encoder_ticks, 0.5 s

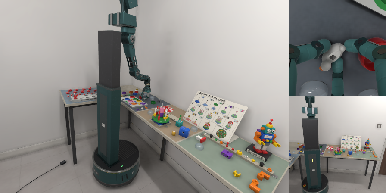R joints -8 17 60 -27 -98 -63, 414 21 818, -7 14 -99, 33 94 11, 25, tips 0 -21 152, 17 10 152, -18 10 152. Torso joints 830. Base. Camera -830 -1061 1391, 71 62 -32, 68 -73 9
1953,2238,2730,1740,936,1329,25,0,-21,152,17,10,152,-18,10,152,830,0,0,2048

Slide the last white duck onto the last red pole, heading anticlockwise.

1987,2169,2948,1712,827,1215,0,0,-10,147,9,5,148,-6,3,146,830,0,0,2048
